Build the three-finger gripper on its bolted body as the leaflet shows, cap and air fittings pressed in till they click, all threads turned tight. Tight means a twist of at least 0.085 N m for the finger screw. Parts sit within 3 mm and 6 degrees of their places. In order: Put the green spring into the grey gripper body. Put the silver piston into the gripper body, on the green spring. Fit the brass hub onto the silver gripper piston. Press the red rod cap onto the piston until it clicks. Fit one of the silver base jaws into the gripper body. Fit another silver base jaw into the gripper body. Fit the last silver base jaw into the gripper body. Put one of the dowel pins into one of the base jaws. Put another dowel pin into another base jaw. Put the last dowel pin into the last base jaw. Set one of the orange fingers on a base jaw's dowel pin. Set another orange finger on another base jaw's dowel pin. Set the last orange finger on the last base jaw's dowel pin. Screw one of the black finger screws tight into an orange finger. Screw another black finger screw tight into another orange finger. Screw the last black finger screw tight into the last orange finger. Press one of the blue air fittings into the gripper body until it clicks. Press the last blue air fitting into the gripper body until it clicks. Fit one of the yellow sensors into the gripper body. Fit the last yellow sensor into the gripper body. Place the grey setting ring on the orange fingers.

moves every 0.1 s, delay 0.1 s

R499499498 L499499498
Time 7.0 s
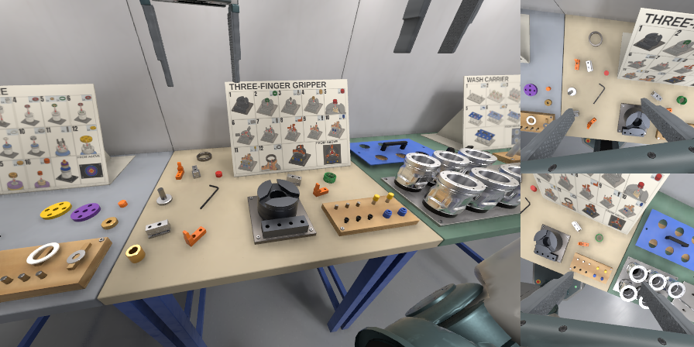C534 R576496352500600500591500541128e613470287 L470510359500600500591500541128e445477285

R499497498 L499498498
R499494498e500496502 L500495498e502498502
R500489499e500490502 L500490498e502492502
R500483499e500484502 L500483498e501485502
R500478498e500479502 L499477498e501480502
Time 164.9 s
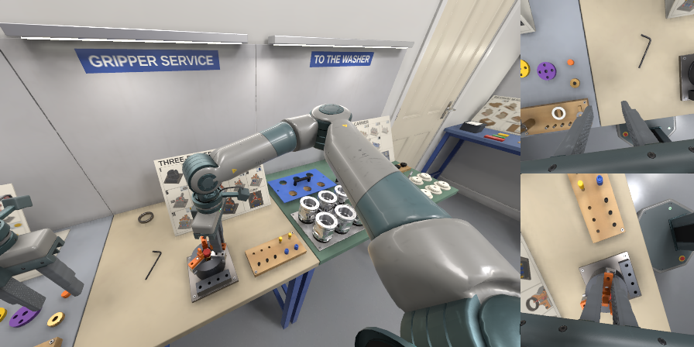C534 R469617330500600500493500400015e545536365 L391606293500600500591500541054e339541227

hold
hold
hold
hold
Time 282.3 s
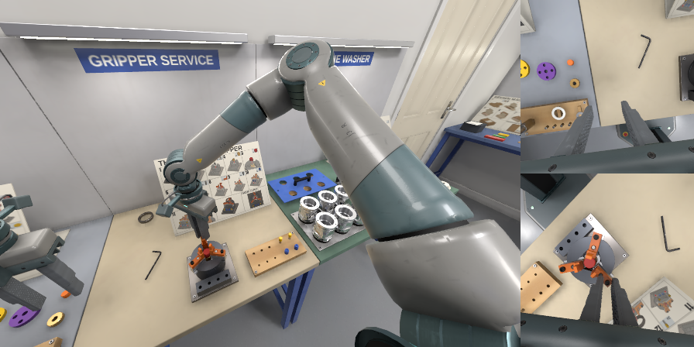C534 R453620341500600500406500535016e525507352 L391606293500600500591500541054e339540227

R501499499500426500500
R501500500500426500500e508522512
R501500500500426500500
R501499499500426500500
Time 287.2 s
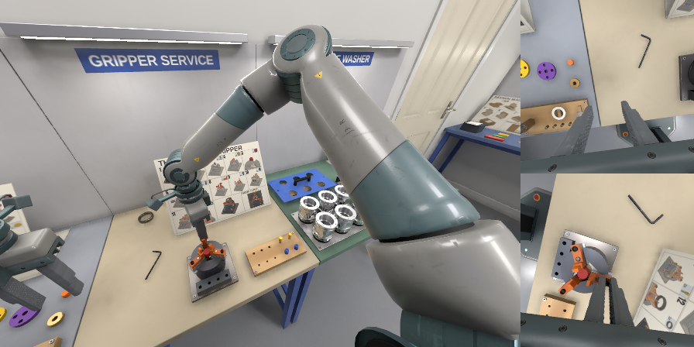C534 R453620341500600500445500584008e521501348 L391606293500600500591500541054e339540227

hold
hold
R501499499500501501510
R501499499500501501508
hold
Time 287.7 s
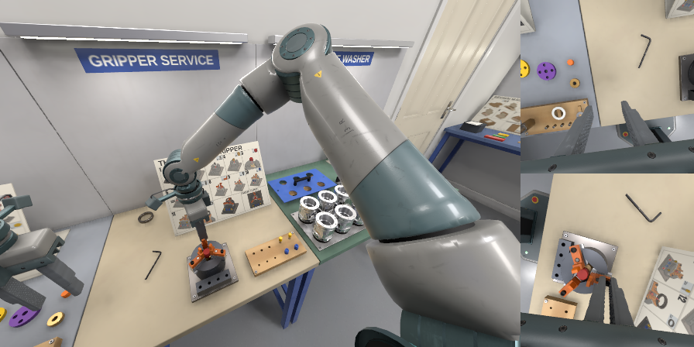C534 R453620341500600500447500585014e521501347 L391606293500600500591500541054e339540227

R502499500
R502492500500499500500
R503480500
R511468499500497500500
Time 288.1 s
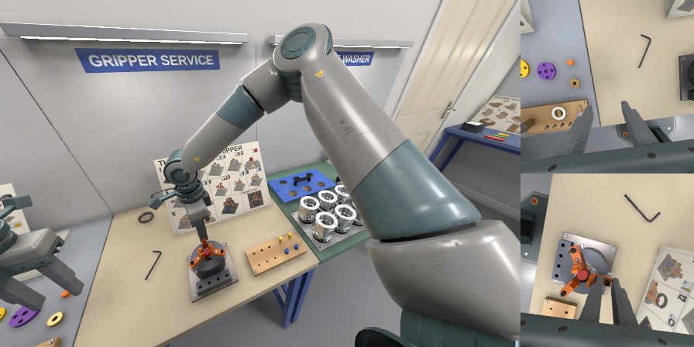C534 R453620341500600500447500585016e522501347 L391606293500600500591500541054e339540227

R524460498500495500500
R540463498500493500500
R553474498500492500500
R562489498500492500500
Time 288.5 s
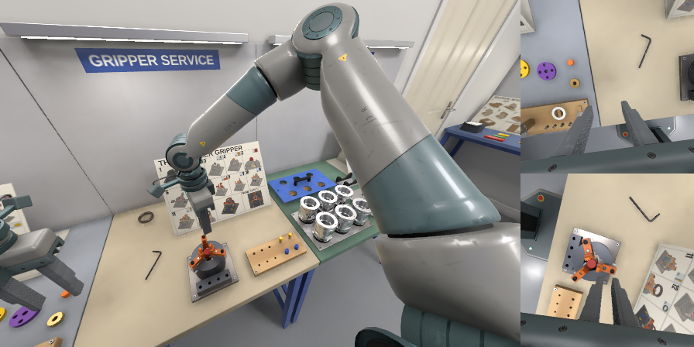C534 R460608341500600500443500582016e531494346 L391606293500600500591500541054e339540227

R565501498500491500500
R565510497500491499500
R563515497500490499500e555514510
R562519497500490499500e563533518
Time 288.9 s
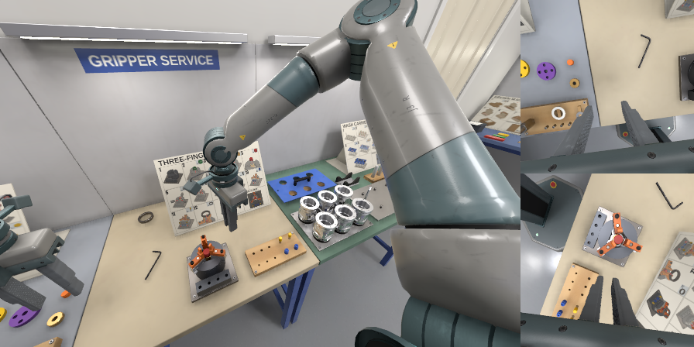C534 R480607341499600500435499576016e551491347 L391606293500600500591500541054e339540227

R561523497499490500500e571550522
R560527498499491500500e574564522
R559531498500491499500e572571517
R556534498500492499500e567570509
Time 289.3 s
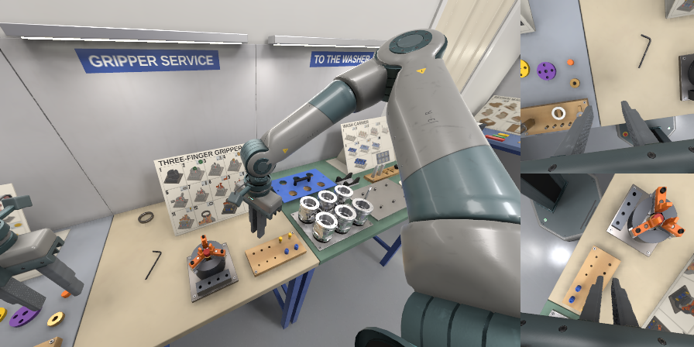C534 R500614340499600500427500568016e574505353 L391606293500600500591500541054e339540227

R552538498501492499500e561567502
R544539498500493500500e548556497
R532539498501494500500e534551498
R519535499e518542500
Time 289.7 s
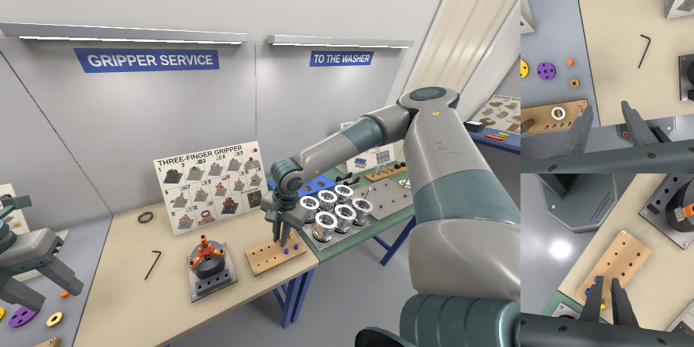C534 R518626339499600500420500561016e596527354 L391606293500600500591500541054e338540227

R509529499e506531503
R502519500e499519503
R500509499
R500504499
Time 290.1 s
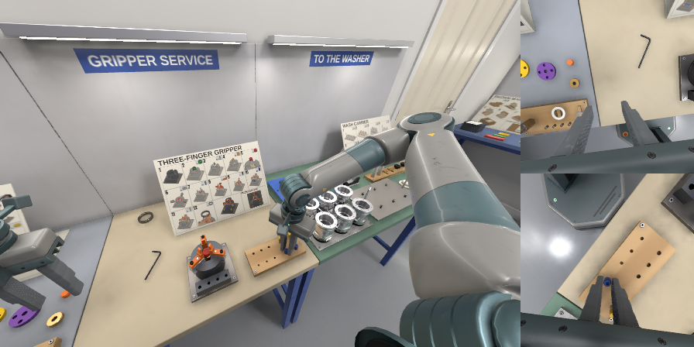C534 R523637339500600500419500558016e601539354 L391606293500600500591500541054e338540227

R501500499500500500500
hold
hold
hold
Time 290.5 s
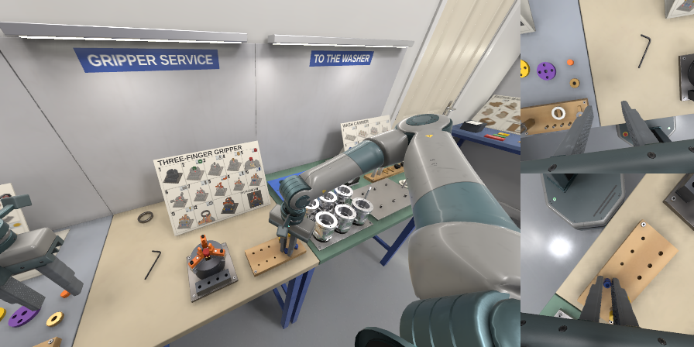C534 R523638339500600500419500558016e601540355 L391606293500600500591500541054e338540227

hold
R499499499
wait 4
R500500499500500500484
hold
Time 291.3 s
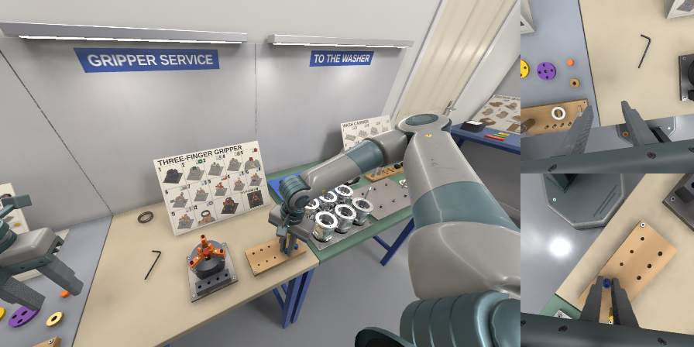C534 R522638339500600500419500558016e600539355 L391606293500600500591500541054e338540227

R501499499
hold
R501495499
R500486499500499500500
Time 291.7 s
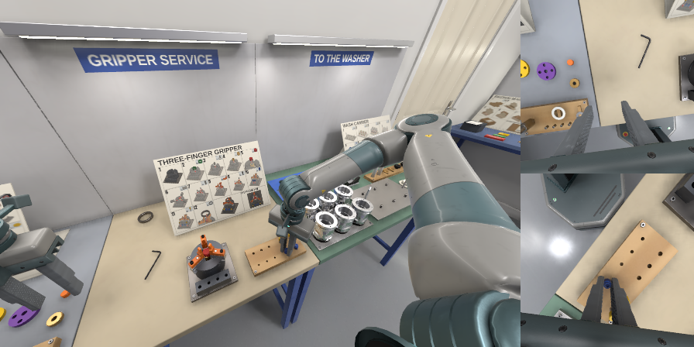C534 R522638339500600500419500558014e600539355 L391606293500600500591500541054e338540227

R493476496500496500500
R481468490500490500500
R467467484500484500500e459473512
R456471480500480500500e444472516
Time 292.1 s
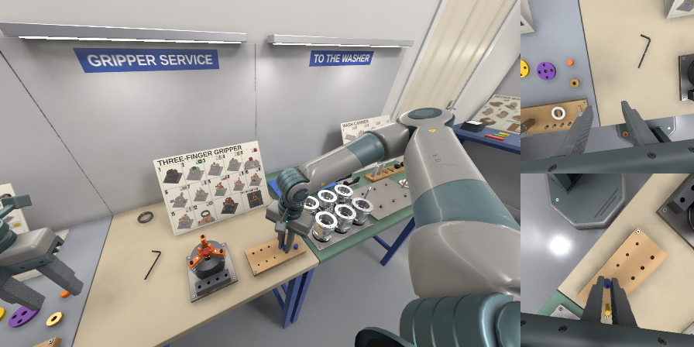C534 R519630338500600500415499553014e599536355 L391606293500600500591500541054e338540227

R450477478500478500500
R449483477500478500500
R449486476500477500500
R451488476499477500500e435489508
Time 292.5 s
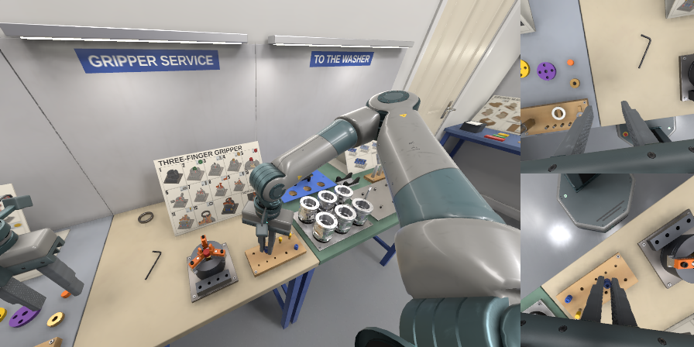C534 R503623331501600501405500530014e579528360 L391606293500600500591500541054e339540227

R451490477499477501500e438489504
R451492477499477501500
R449494477500477501500
R447496476500477501500
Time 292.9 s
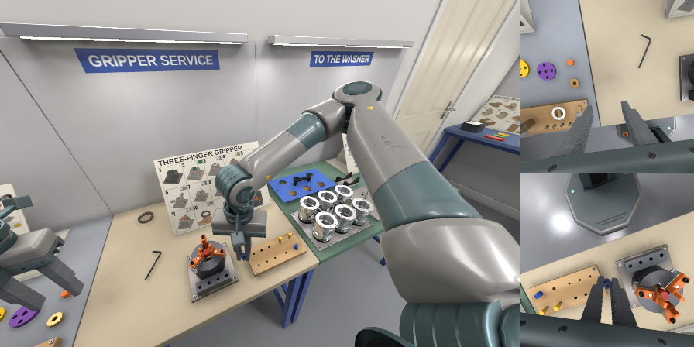C534 R486620323501600500400501503014e557523362 L391606293500600500591500541054e339540227

R446499476500478501500
R448503476500480501500
R457510480500484501500e448510493
R473520487500489501500e464515496
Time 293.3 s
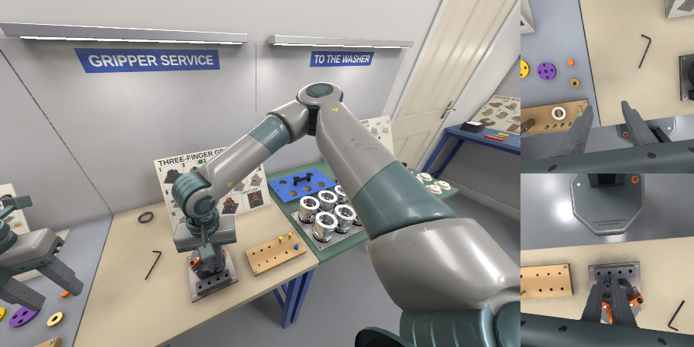C534 R468620315501600500403501478014e536524361 L391606293500600500591500541054e339540227

R488525494
R498525498
R501518499
R501509499
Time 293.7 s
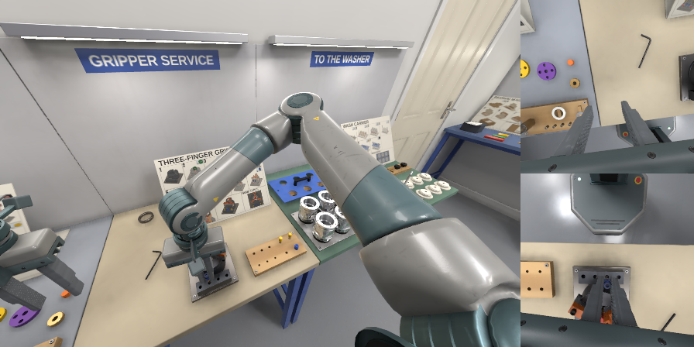C534 R463628313500600500404500471014e526529360 L391606293500600500591500541054e339540227

hold
hold
hold
hold
hold
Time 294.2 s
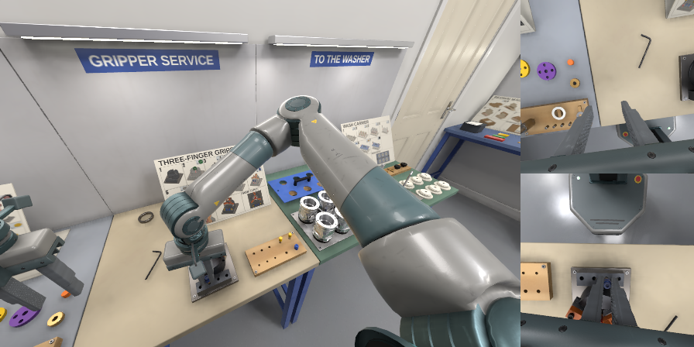C534 R462630313500600500404500471014e525531361 L391606293500600500591500541054e339540227

hold
hold
R502500500
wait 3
R502501499
R502503499
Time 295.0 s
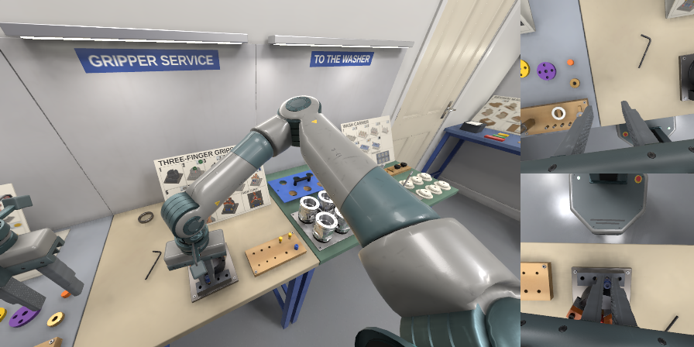C534 R463630313500600500404500471014e525531361 L391606293500600500591500541054e339540227

R502505498
R502504499
R502503500
hold
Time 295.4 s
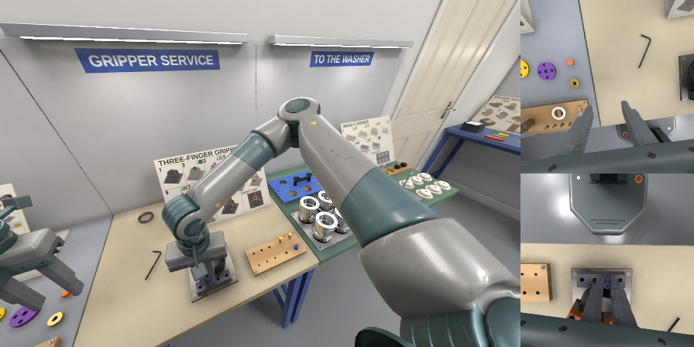C534 R463631313500600500404500471014e525532361 L391606293500600500591500541054e339540227

R501501501
hold
R500501500
R501502499
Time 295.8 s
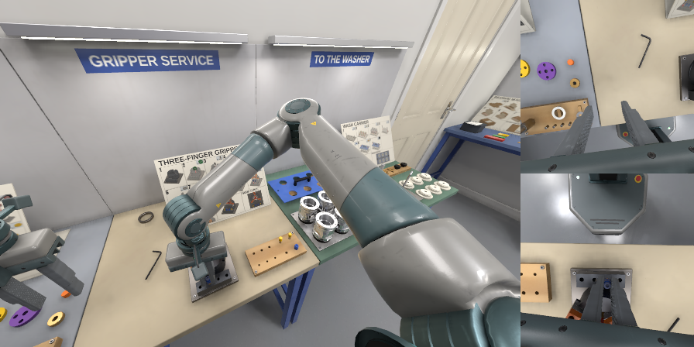C534 R463632313500600500404500471014e525532361 L391606293500600500591500541054e339540227

R501503499
R502504499
R502505499
R502505500
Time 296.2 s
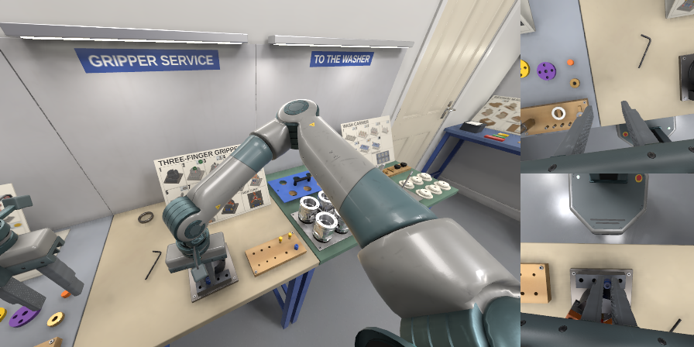C534 R463633313500600500404500471014e525533361 L391606293500600500591500541054e339540227

R502506500
R502506500
R502508500
R502510500
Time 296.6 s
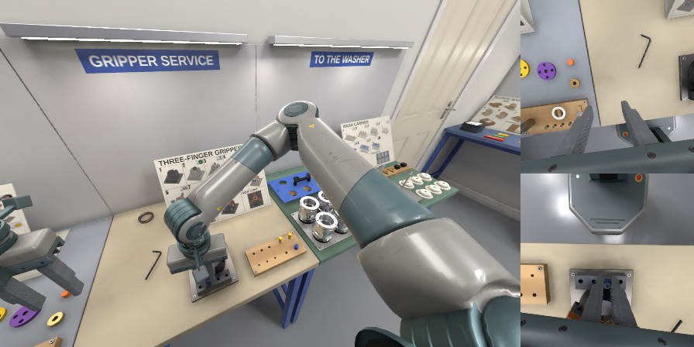C534 R463634313500600500404500471014e525534362 L391606294500600500591500541054e339540227

R501512500
R502513500
hold
R502510500
